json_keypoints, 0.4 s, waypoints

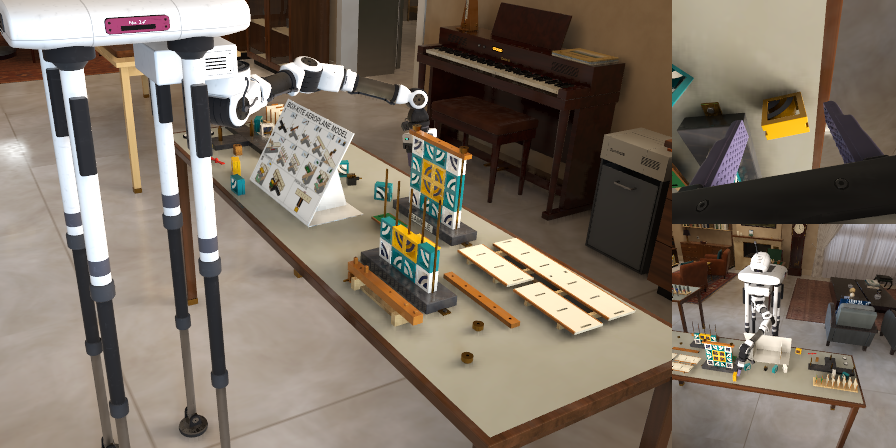R 903 14 91, 4 -22 -98, 99 17 1, 73. Base. Camera -382 -1690 883, 45 79 -43, 87 -49 2
{"arm": {"points": [897.7, 40.1, 207.6, 857.0, 6.4, 90.2, 949.0, 21.9, 90.9]}, "base": [0.0, 0.0, 0.000]}

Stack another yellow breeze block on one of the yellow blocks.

{"arm": {"points": [897.2, 18.3, 169.9, 858.1, -15.0, 52.5, 946.7, -0.2, 53.2]}, "base": [0.0, 0.1, 0.000]}
